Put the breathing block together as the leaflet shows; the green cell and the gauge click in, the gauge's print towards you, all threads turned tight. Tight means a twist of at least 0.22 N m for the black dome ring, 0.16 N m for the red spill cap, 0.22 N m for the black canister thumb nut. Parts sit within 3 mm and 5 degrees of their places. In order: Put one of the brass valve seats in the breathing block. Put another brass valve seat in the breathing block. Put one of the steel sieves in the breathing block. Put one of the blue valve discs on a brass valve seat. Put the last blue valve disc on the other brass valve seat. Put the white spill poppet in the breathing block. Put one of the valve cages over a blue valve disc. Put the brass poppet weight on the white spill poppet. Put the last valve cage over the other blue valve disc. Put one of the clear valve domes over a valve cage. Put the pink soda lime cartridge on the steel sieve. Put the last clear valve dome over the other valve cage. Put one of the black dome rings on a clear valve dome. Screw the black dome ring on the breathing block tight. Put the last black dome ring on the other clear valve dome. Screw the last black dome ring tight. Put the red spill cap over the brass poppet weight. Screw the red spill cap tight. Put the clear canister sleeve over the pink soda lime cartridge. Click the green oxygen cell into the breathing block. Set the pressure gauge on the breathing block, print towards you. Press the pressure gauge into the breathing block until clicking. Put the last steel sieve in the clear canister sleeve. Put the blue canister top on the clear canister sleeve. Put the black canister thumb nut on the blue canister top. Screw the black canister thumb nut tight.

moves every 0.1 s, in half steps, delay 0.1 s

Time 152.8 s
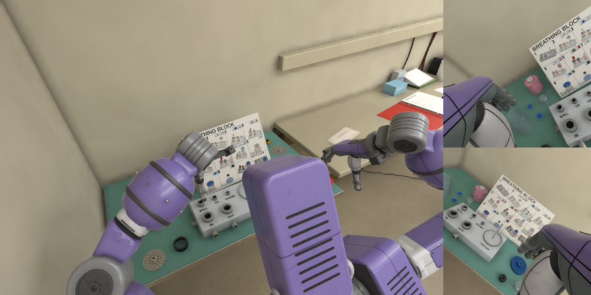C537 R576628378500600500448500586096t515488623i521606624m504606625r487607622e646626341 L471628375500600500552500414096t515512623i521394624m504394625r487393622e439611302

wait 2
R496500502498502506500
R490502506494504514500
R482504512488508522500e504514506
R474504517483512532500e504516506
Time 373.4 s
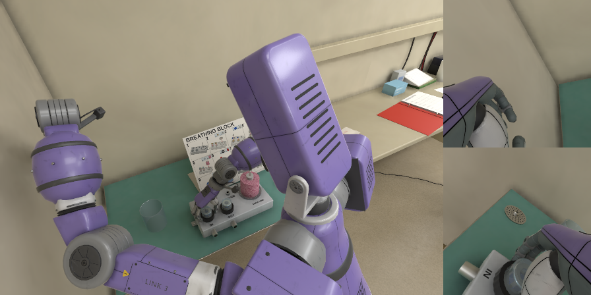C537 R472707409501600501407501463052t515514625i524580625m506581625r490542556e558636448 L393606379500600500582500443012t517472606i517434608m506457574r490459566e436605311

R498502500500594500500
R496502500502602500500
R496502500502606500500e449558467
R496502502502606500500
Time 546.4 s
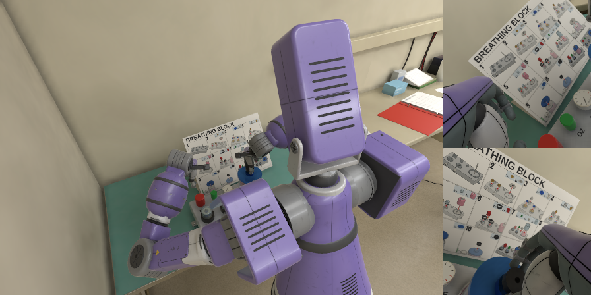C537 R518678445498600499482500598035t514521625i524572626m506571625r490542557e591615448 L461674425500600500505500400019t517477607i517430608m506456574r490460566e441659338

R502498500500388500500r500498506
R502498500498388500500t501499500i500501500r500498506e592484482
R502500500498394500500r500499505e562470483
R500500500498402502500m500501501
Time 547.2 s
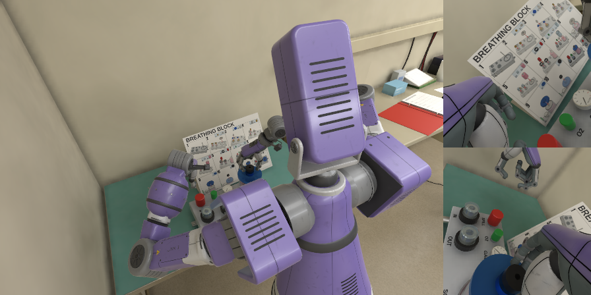C537 R519678445501600498400501506043t515518625i524576626m506576625r490540565e613606445 L461675425500600500505500400019t517477607i517430608m506456574r490460566e441660338

R498500500500428502500e490572506
R500500500500422500500e474572509
R500502500500406500500
R498500500500394500500
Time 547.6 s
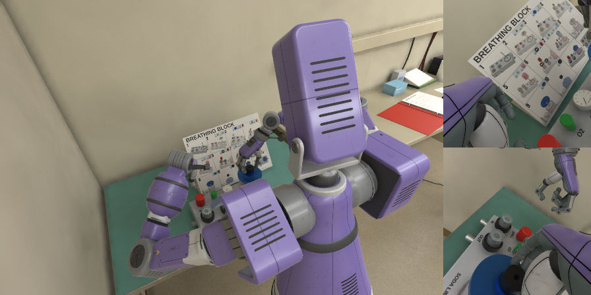C537 R519678446502600499411501454043t515518625i524576626m506576625r490540566e611617446 L461675425500600500505500400019t517477607i517430608m506456574r490460566e441659338

R498500500500390500500e406518512
R498500500500388500500
R498500500500386500500e390498500
R498500500500402500500t500506500i500494500m500495500e402486496
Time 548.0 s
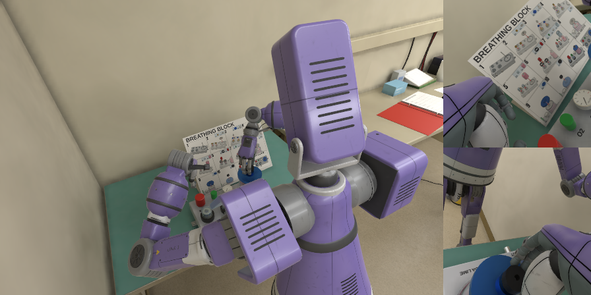C537 R518678446501600499469500405043t515518625i524576626m506576625r490540566e593623448 L461674425500600500505500400019t517477607i517430608m506456574r490460566e441660338

R498500502502436498500
R502500502502468498500t500505500i500494500m500495500
R502500502502488500500t500505500i500498500m500495500
Rm500495500
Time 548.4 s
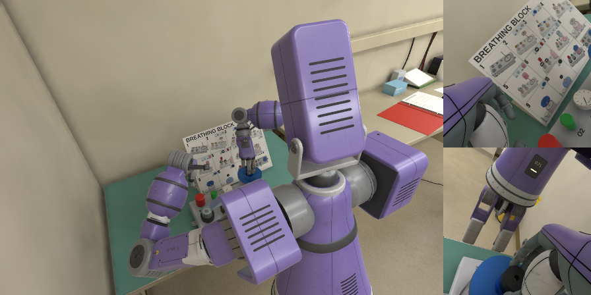C537 R518678445501600499509499400032t515524625i524571626m506571625r490540566e579621447 L461674425500600500505500400019t517477607i517430608m506456574r490460566e441660338

Rt499500500i500497499m500499500
Rt500504499i499494499m500498499
R502500502502518498500t500510497i499492498m500495498r500501498
R502500502502556498500t501513497i499491498m500493498r500500497
R502500502500590500500r500500497e584498506
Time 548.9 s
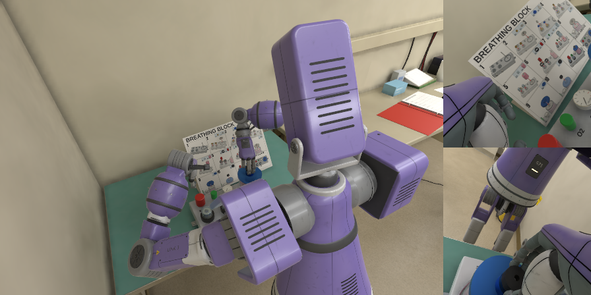C537 R518678445502600500506500400029t515526624i524570626m506570625r490540565e580621447 L461674425500600500505500400019t517477607i517430608m506456574r490460566e441660338

R502500502500604502500r500500497
R502500502500608500500m500494498r500500497e602488496
R502500502500606500500t503511497r500500497
R502500502500606500500
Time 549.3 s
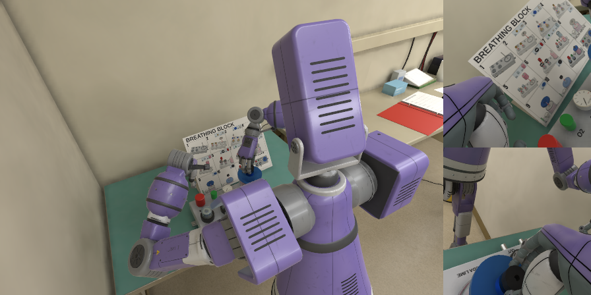C537 R519678445502600500443501418028t514526624i524570626m506569625r490540561e598620448 L461674425500600500505500400019t517477607i517430608m506456574r490460566e441659338

R502500502500606502500r500501497e576464486
R502500500500598502500e554444487
R502500500500586502500
R502500500500574502500r500501499e514452492
